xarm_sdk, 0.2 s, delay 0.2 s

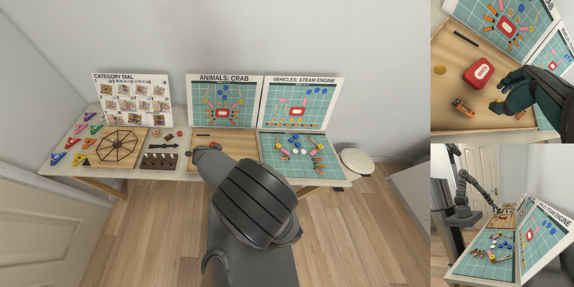R 345 179 83, 1 -1 -100, 89 -46 1, 29, tips 12 18 104, 18 60 105, 3 60 105. Base. Camera 10 162 700, 56 2 -83, 4 -100 0
arm.set_servo_cartesian([345.0, 178.8, 82.9, 179.5, 0.1, 62.7])
arm.set_gripper_position(310)
arm.move_thumb(12.4, 18.2, 104.4)
arm.move_index(18.1, 60.1, 105.4)
arm.move_middle(3.3, 60.2, 105.3)
base.move(0.0, 0.0, 0.0)

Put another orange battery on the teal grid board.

arm.set_servo_cartesian([326.2, 208.4, 69.4, 180.1, 0.1, 63.3])
arm.set_gripper_position(306)
arm.move_thumb(12.2, 18.3, 104.4)
arm.move_index(18.1, 60.2, 105.4)
arm.move_middle(3.3, 60.3, 105.3)
